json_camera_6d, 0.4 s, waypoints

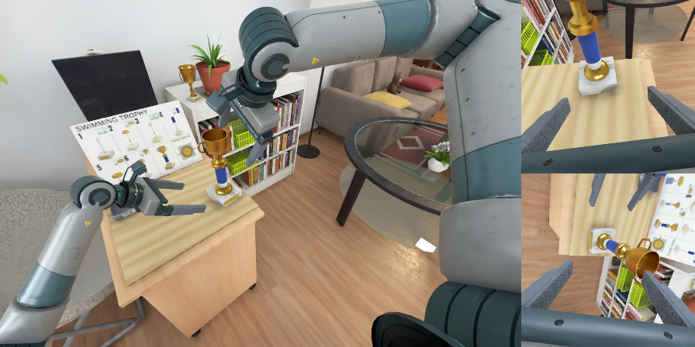R -61 -80 514, -28 38 89, -57 -80 16, 114. L -232 77 669, 55 13 83, 70 47 -54, 128. Camera 636, 0 -75 -66
{"right": {"position": [-0.061, -0.080, 0.514], "rotation": [-0.773, 0.462, -0.436, -0.572, -0.804, 0.163], "gripper": 0.114}, "left": {"position": [-0.232, 0.077, 0.669], "rotation": [0.458, -0.873, -0.170, 0.698, 0.471, -0.539], "gripper": 0.128}}

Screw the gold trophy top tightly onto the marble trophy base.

{"done": true}
